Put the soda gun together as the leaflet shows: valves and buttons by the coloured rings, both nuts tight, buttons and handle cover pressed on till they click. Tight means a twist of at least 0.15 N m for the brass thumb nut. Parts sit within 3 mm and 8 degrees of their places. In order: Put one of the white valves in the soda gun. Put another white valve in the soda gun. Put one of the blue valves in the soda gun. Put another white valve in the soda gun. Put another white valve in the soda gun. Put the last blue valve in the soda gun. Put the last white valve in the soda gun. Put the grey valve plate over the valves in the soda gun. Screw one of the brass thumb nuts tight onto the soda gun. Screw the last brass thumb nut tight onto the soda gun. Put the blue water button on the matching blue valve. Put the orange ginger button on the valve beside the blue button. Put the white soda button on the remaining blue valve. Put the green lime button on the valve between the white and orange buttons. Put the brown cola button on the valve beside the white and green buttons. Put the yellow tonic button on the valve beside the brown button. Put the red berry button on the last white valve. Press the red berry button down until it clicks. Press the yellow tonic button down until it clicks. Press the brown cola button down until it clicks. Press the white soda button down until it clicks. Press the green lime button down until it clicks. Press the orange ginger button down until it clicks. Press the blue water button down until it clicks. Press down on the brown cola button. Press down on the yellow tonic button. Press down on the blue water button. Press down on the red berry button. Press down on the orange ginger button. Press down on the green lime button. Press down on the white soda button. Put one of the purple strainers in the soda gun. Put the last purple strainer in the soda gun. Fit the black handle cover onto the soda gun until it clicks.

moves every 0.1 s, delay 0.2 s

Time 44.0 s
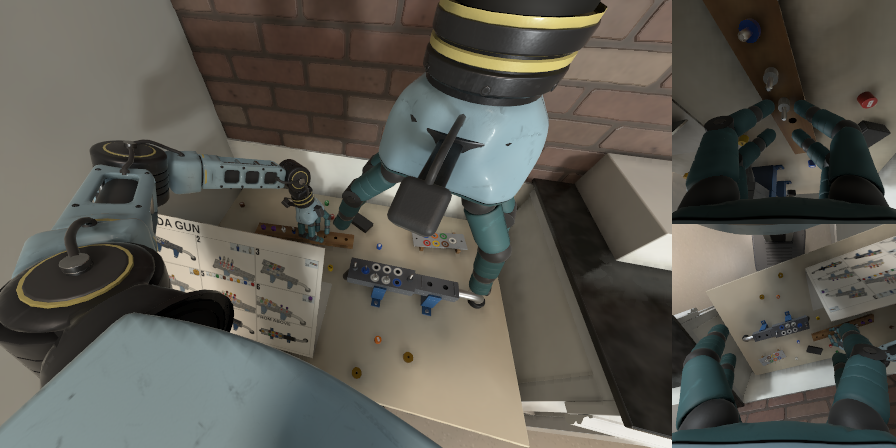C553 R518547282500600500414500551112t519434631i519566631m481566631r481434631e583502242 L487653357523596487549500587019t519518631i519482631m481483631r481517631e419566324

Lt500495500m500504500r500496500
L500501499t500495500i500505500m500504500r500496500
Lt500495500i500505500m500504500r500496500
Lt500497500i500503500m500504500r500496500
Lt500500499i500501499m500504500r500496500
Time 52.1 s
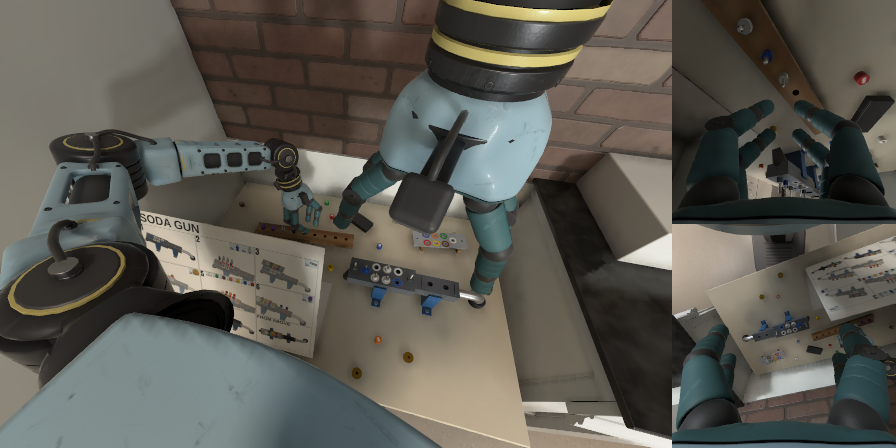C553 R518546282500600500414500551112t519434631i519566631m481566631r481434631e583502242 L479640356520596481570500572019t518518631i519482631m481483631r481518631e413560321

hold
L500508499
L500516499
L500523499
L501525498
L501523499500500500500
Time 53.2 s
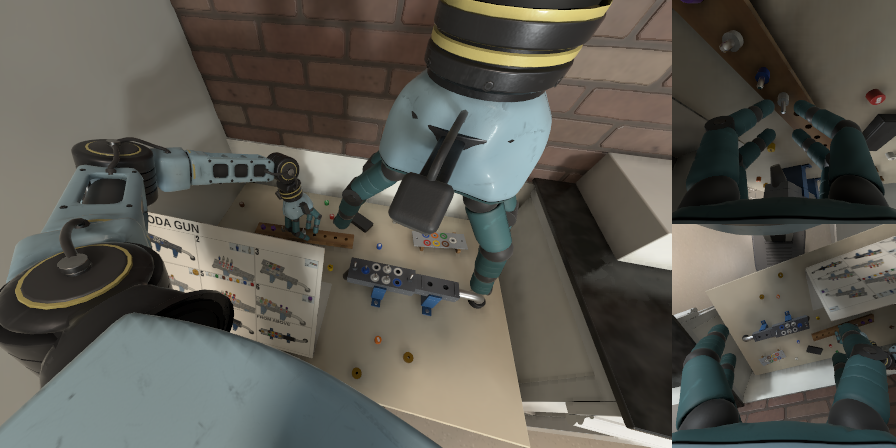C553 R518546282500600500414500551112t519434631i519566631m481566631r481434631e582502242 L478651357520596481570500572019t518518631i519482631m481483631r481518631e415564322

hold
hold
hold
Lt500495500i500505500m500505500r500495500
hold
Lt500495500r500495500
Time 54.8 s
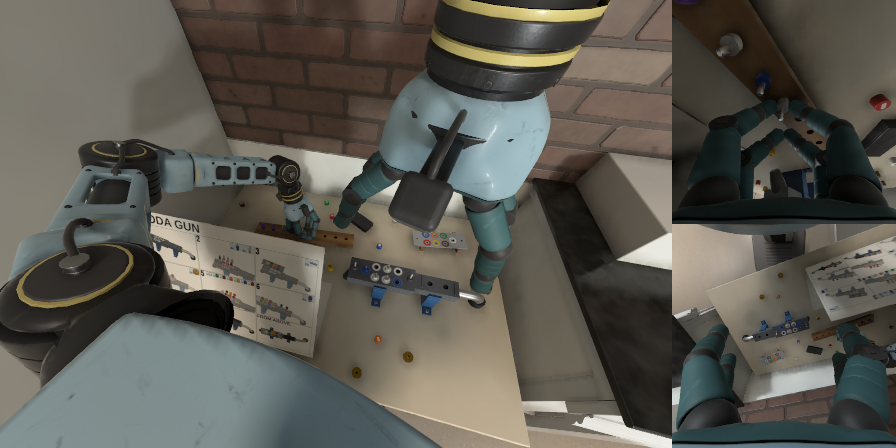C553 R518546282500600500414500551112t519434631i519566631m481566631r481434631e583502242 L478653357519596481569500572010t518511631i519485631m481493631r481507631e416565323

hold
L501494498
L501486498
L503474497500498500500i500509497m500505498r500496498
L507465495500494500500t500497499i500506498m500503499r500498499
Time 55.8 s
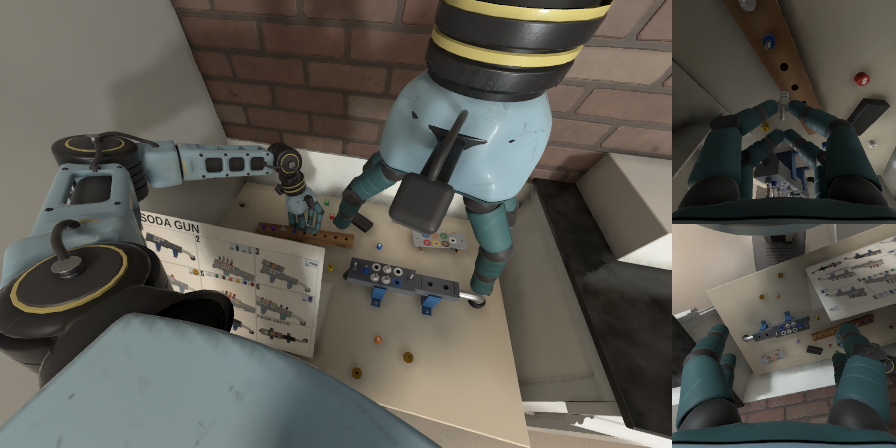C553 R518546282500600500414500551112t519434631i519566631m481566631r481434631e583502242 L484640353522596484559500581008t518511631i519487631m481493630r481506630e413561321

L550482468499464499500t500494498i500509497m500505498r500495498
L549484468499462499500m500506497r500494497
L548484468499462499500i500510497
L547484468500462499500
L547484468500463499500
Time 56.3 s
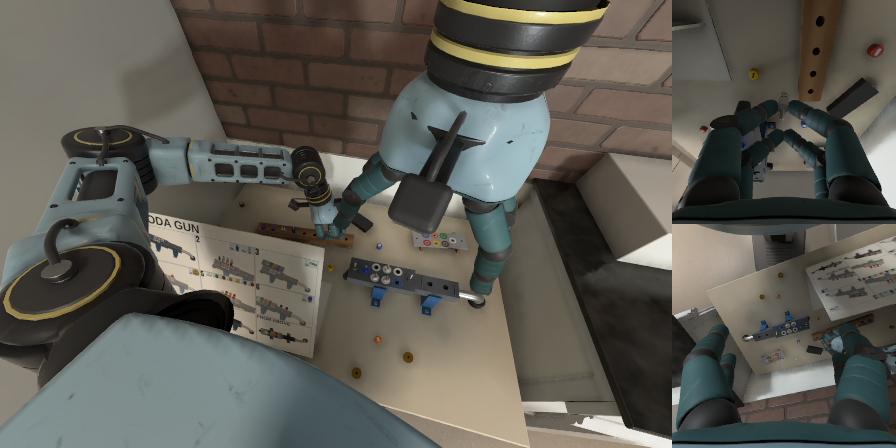C553 R518546282500600500414500551112t519434631i519566631m481566631r481434631e582502242 L502633342527596496517500599008t518511631i519487631m481494630r481506630e416559324

L547485468500465499500
L546485468500467500500
L542486470500472500500e546502515
L537487473500478499500e542499512
Re500498498 L530490478500484499500e536499508
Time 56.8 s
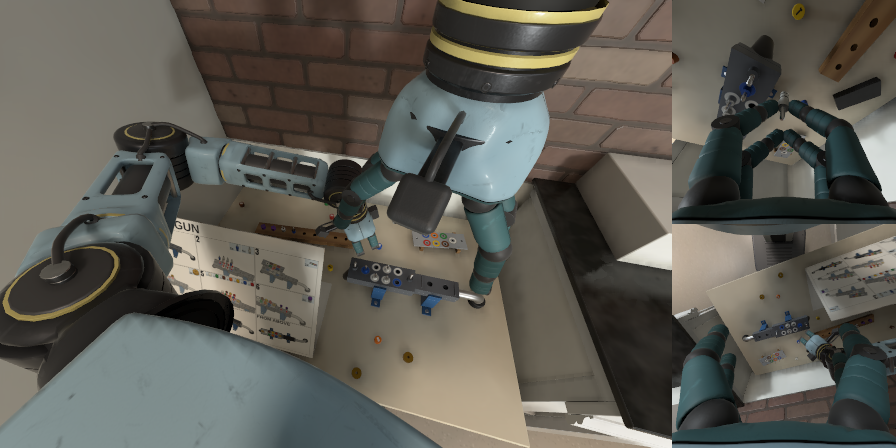C553 R518546282500600500414500551112t519434631i519566631m481566631r481434631e582502242 L520627330526596508470500596008t518511631i519487632m481494630r481506630e429561330

L523492482500489499500
L514495488i500508497m500504498r500496498
Lt500496498i500506498m500502499r500498499
hold
hold
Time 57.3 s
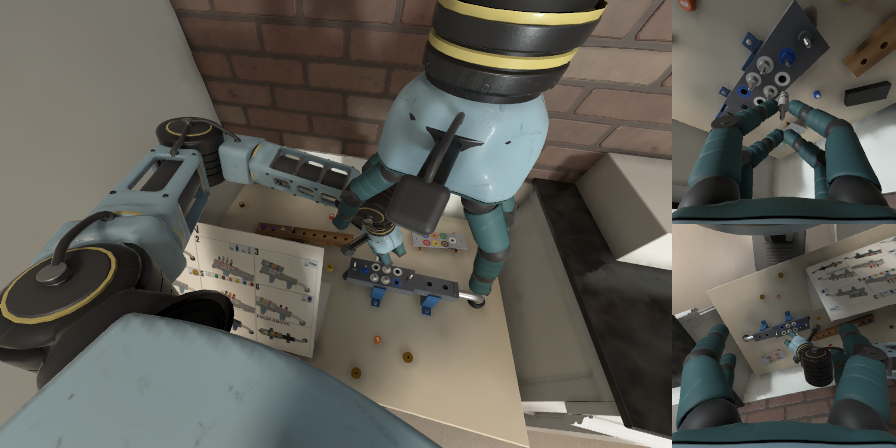C553 R518547282500600500414500551112t519434631i519566631m481566631r481434631e582502242 L530624323524596513453500588008t518511631i519487632m481494630r481506630e442561333

hold
hold
L500506500497500499500
L499513500495500499500
L499520501493500498500
L498523500493500498500
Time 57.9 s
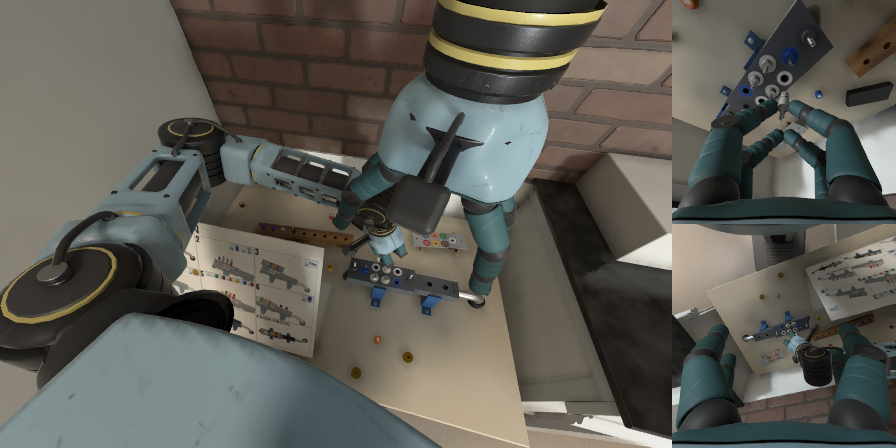C553 R518547282500600500414500551112t519434631i519566631m481566631r481434631e582502242 L530624323525596512453501588008t518511631i519487632m481493630r481507630e443561333

L499524500
L499523499
L500519499
L500515498
L500509499
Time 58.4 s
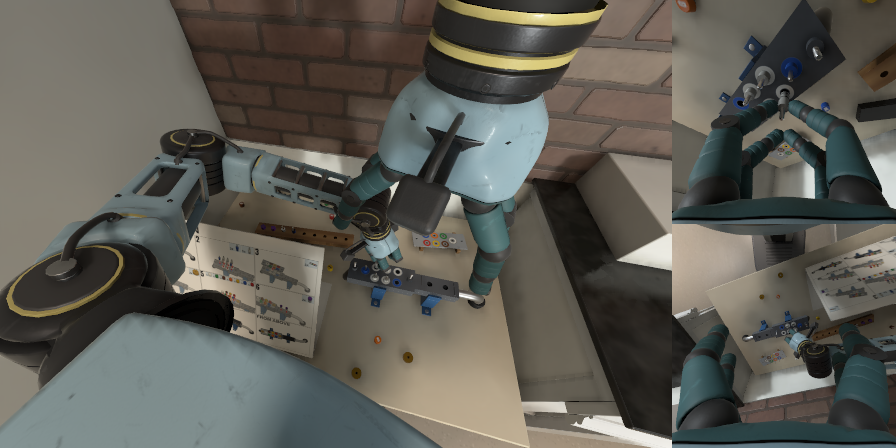C553 R518547282500600500414500551112t519434631i519566631m481566631r481434631e582502241 L530633323526596505453508588008t518511631i519487632m481493630r481507630e441566332

hold
hold
hold
Lt500498500i500503499m500501500r500499500
Lt500501500i500501500m500501500r500501500
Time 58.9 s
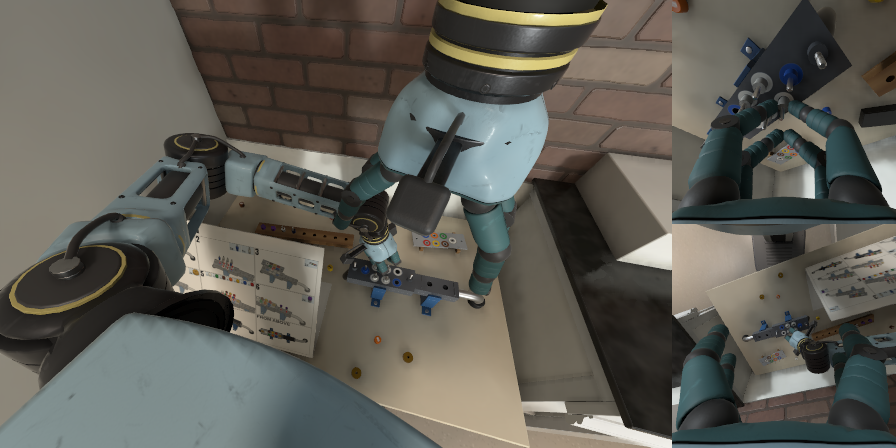C553 R518547282500600500414500551112t519434631i519566631m481566631r481434631e582502242 L530636324527596505453508588008t518511631i519487632m481493630r481507630e442567332

Lt500502500i500498500m500498500r500502500
Lt500505500i500496500m500496500r500504500
Lt500507500i500495499m500492500r500508500
Lt500508501m500492501r500508501
Lt500507501i500499499m500493501
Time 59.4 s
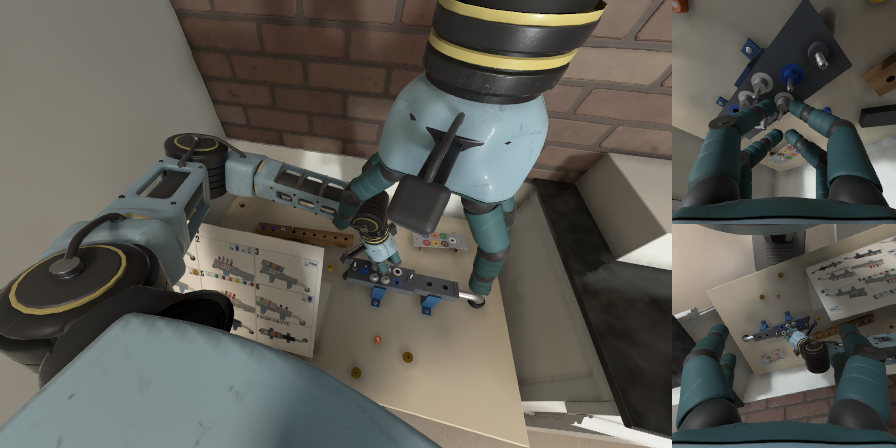C553 R518547282500600500414500551112t519434631i519566631m481566631r481434631e582502242 L530636324526596505453508588013t518513630i519484632m481491630r481509630e442567332

Lt500506501r500504501
Li500501500r500502500
hold
L500500499
Lt501503501
L500495499
L500488499
L497478500500501500500t500501501
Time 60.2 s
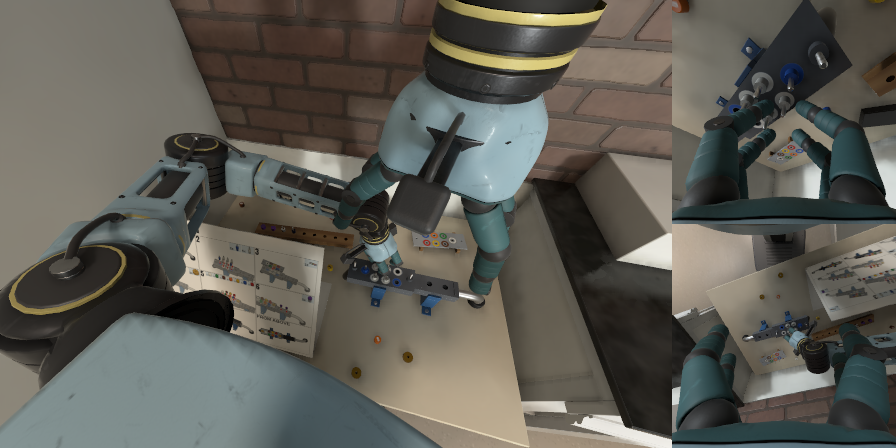C553 R518547282500600500414500551112t519434631i519566631m481566631r481434631e582502242 L530636324526596505453508588022t519520631i519482631m481483631r481517631e442567332

L494469502500504500500t500497500
L484469509501509500500t499496500
L471477516502516499500
L458491524502523499500
L450502529503529499500e449490484
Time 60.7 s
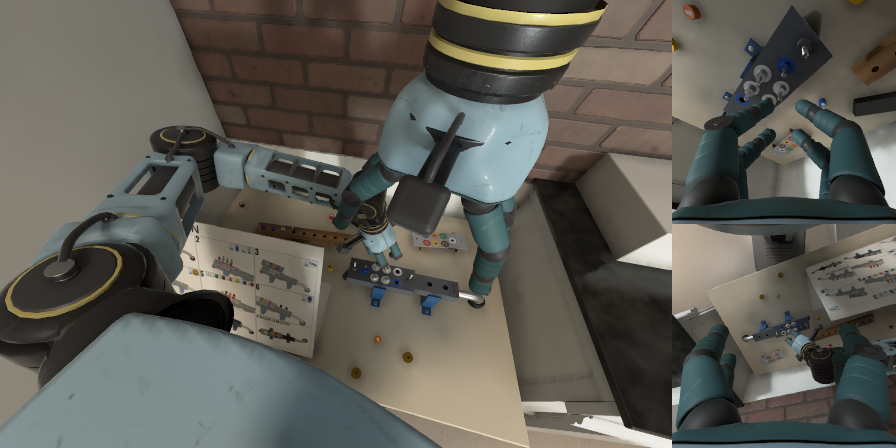C553 R518547282500600500414500551112t519434631i519566631m481566631r481434631e582502242 L527627325527596504457508590021t519519632i519482631m481483631r481517631e439564332

L446510530503533499500e453490482
L445514530503536499500
L446515529503538499500
L446515529503539499500
L446515529503539499500
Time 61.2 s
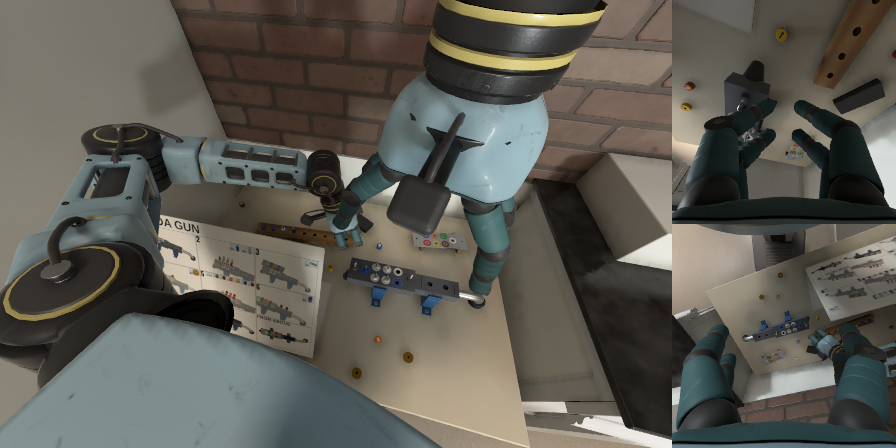C553 R518547282500600500414500551112t519434631i519566631m481566631r481434631e582502242 L509629336529596496496505600020t518518632i519482631m481483631r481517631e421560326

L444516530503538500500
L445515529503536500500
L447515528503533500500
L451513526503528500500
L457512524502523501500
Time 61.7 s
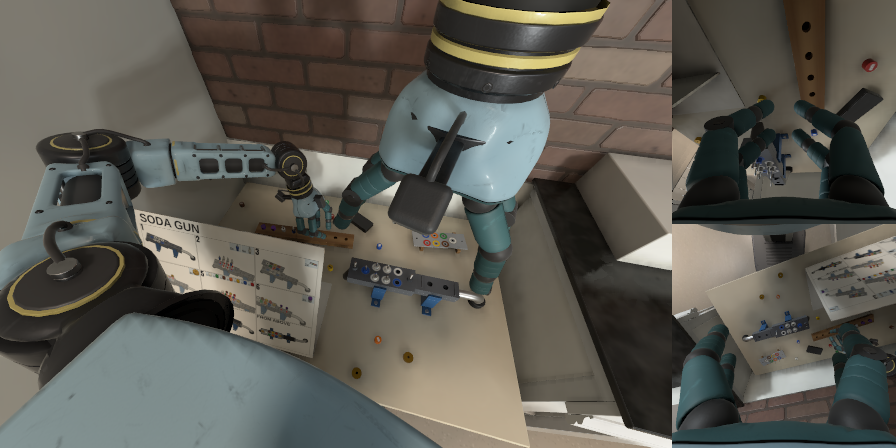C553 R518547282500600500414500551112t519434631i519566631m481566631r481434631e582502241 L489635347526596486541502591020t518518632i519482631m481483631r481517631e411559320

L464510520502518501500
L471508516501513501500
L480505510501508501500
L488503505
hold
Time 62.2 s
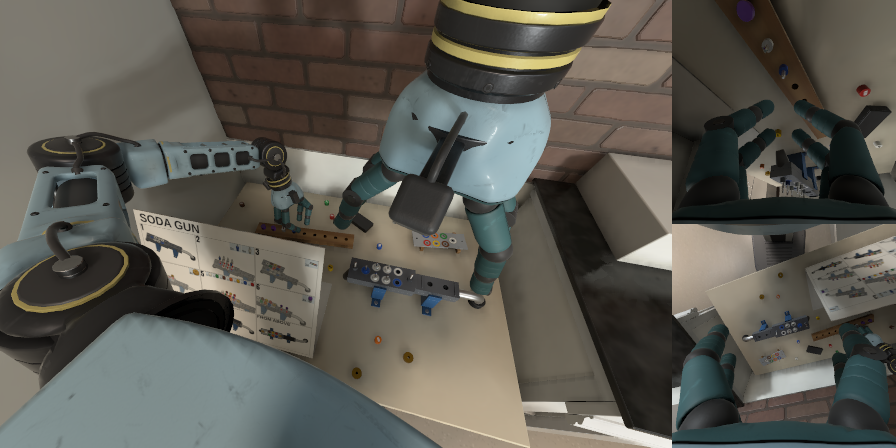C553 R518547282500600500414500551112t519434631i519566631m481566631r481434631e582502241 L472640357520596481568500574020t518518632i519482631m481483631r481517631e408560318

hold
L500499499
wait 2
L501508499
L501517499
L501524499
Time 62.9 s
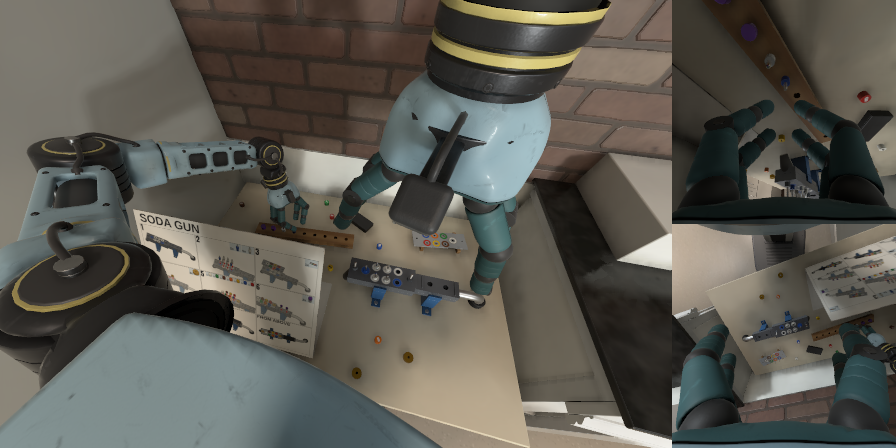C553 R518547282500600500414500551112t519434631i519566631m481566631r481434631e582502241 L470640358519596481569501572020t518518632i519482631m481483631r481517631e408560318

L501525499501500499500
L501523499
L500520499
L500516498
L500512498
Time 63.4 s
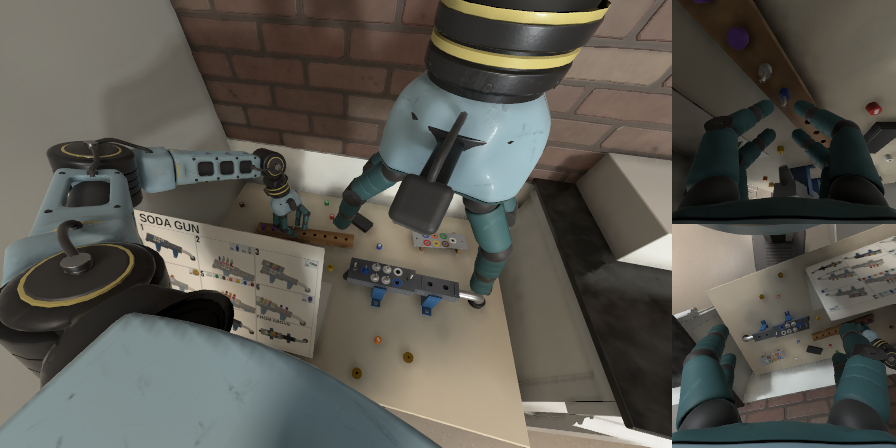C553 R518547282500600500414500551112t519434631i519566631m481566631r481434631e582502241 L470648358520596481569500572020t518518632i519482631m481483631r481517631e410562319

hold
hold
L501501499
Lt500500499
hold
Li500501500
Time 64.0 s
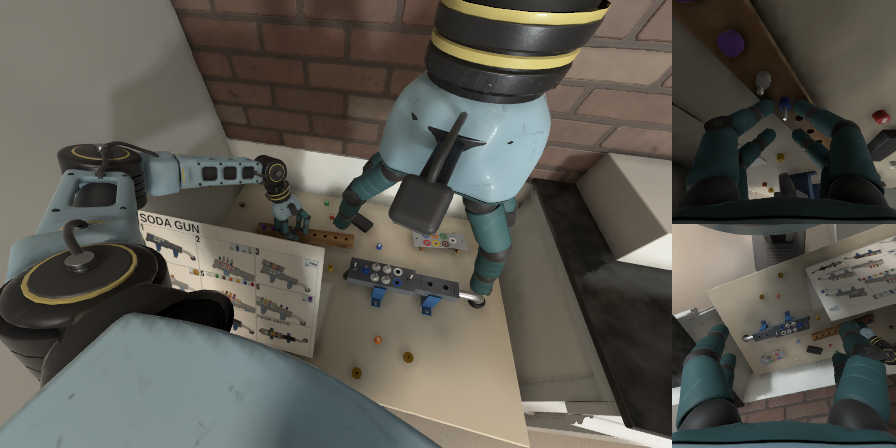C553 R518547282500600500414500551112t519434631i519566631m481566631r481434631e582502242 L470653358520596481569500572020t518518631i519482631m481483631r481517631e412564320

Lt500496500i500505500m500505500r500496500
hold
Li500505500m500505500r500496500
Lt500496500i500505500m500505500r500496500
Lt500496500i500505500m500505500r500496500
Lt500496500i500506500m500505500r500496500
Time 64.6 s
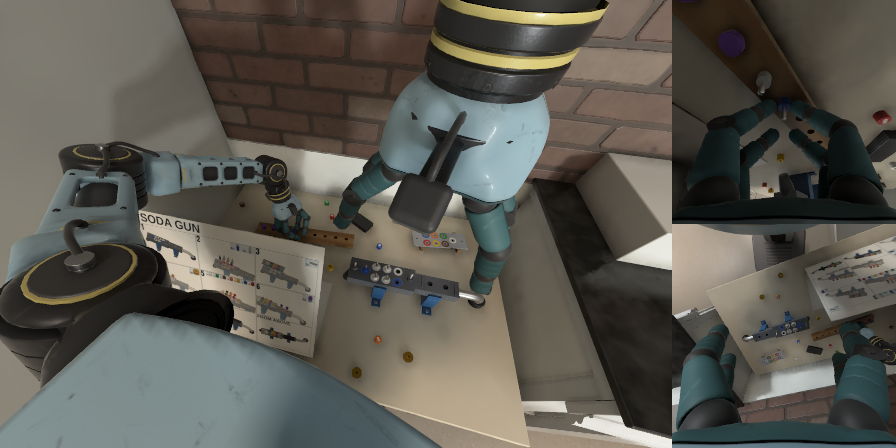C553 R518547282500600500414500551112t519434631i519566631m481566631r481434631e582502242 L470653359520596481569500572013t518514631i519485631m481487631r481513631e412564321

Lt500501500m500505500r500496500
Li500501499m500505500r500496500
Lr500496500
Lt500499500i500503499m500501500r500499500
Lt500495499i500509498m500506497r500495498
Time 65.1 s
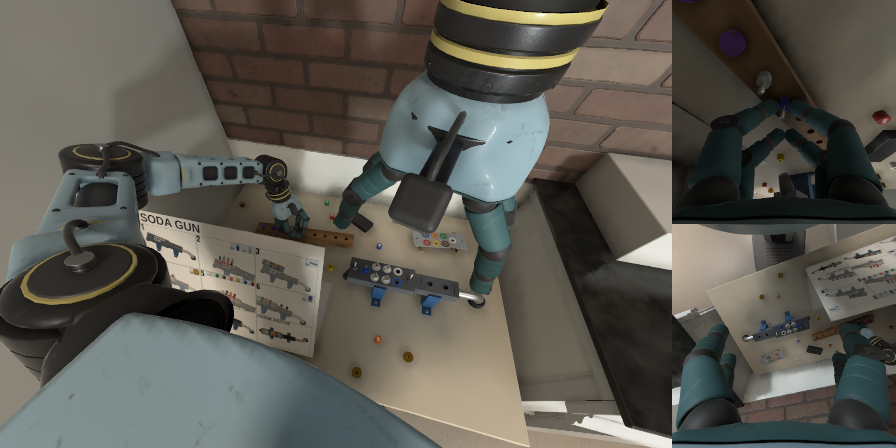C553 R518547282500600500414500551112t519434631i519566631m481566631r481434631e582502242 L470653359520596481569500572011t518513631i519486632m481494631r481508631e412564321

Lt500494498i500511497m500508496r500492496
Lm500508496
Lt500494498i500510497
Lm500508496
hold
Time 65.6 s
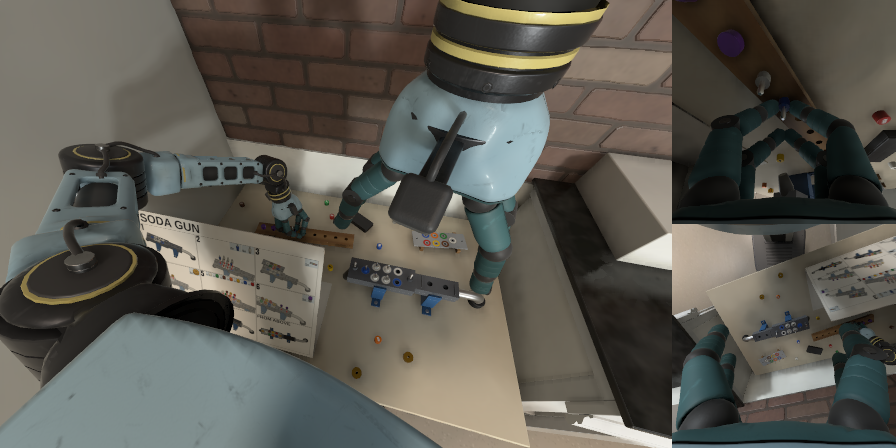C553 R518547282500600500414500551112t519434631i519566631m481566631r481434631e582502242 L470653359520596481569500572008t518512631i519488631m481495631r481507631e412564320

hold
L500493499
L501484498
L504471497500501500500
L510461493
L524456485500502500500e498486501
L539456476499503500500
L554460468499504500500
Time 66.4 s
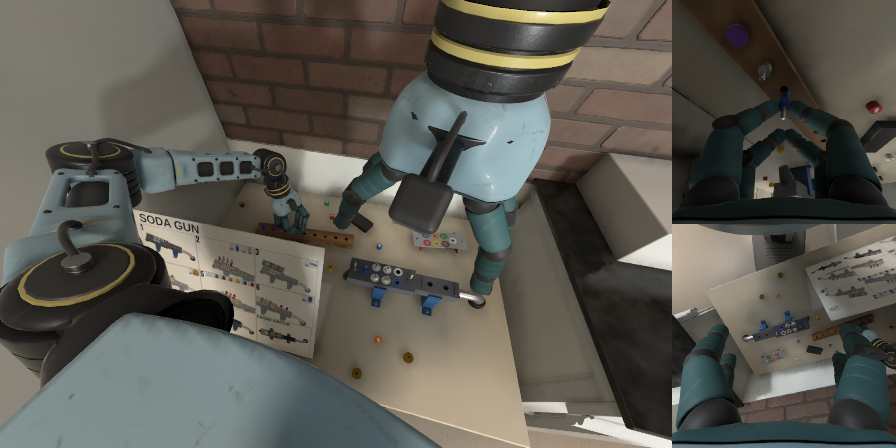C553 R518547282500600500414500551112t519434631i519566631m481566631r481434631e582502241 L471647358520596481570500572008t518512631i519488632m481495631r481507631e410562319

L563464463499505500500
L568467460500505500500
L570468458500505500500
L571470456500505500500
L570472455499506500500
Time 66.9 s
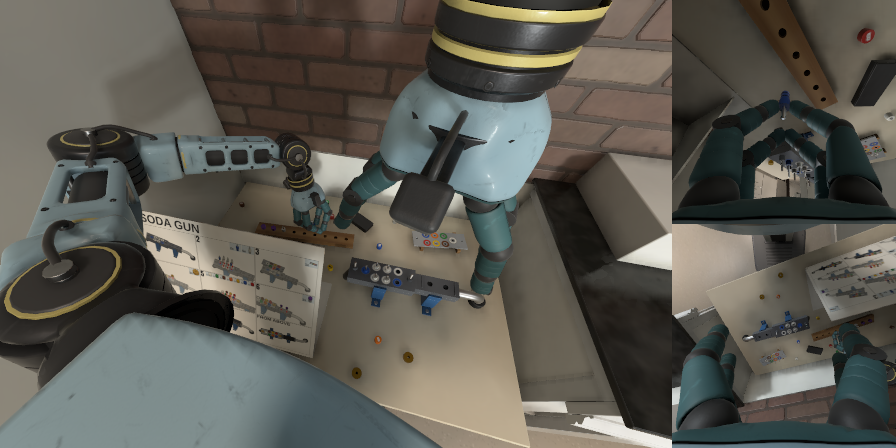C553 R518546282500600500414500551112t519434631i519566631m481566631r481434631e582502241 L487633348519596480573500569008t518512631i519488632m481495631r481507631e415559323

L570476452499505499500t500495498i500509496m500507497r500494497e552498521
L568482448499504499500r500493497e555499518
L564491444e555501514
L558500443e556504510
L551505447500501499500
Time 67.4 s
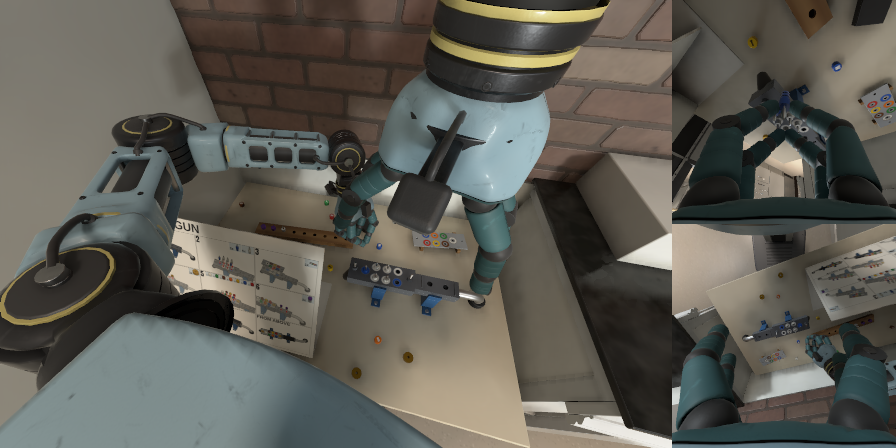C553 R518546282500600500414500551112t519434631i519566631m481566631r481434631e582501241 L517621329517596479577501563008t518512631i519488631m481495631r481507631e432559331

L544507455
L536507466
L528506476
L518504485
Lt500496499i500506498m500505498r500495498
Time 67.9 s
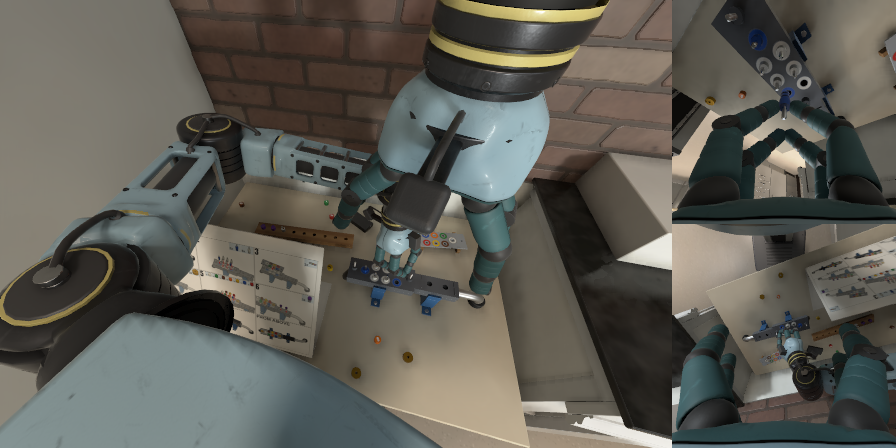C553 R518546282500600500414500551112t519434631i519566631m481566631r481434631e582501242 L536622311517596478578500562008t518512631i519488631m481495631r481507631e452560334

Li500505498m500504498r500496498
hold
hold
Li500506498
hold
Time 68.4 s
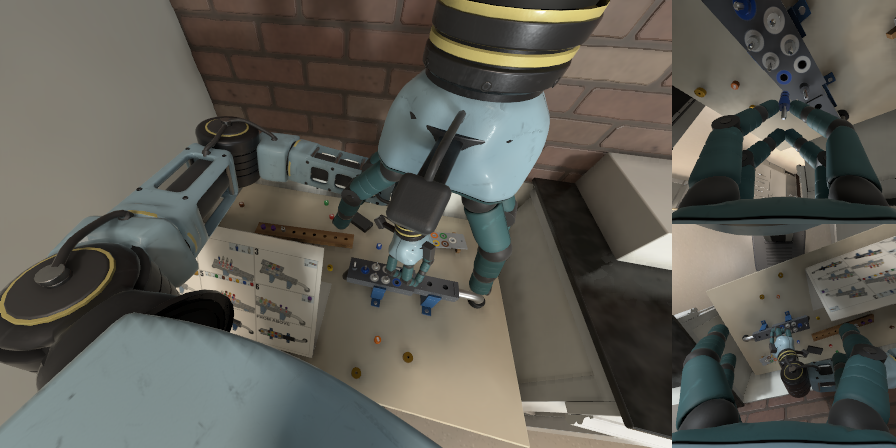C553 R518546282500600500414500551112t519434631i519566631m481566631r481434631e582501242 L541623307517596478578500562008t518512631i519488631m481495631r481508631e457561333

L499500500
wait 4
L500507498500500502500
L501515498501500504500
L501522498501500505500
L501525499501500504500
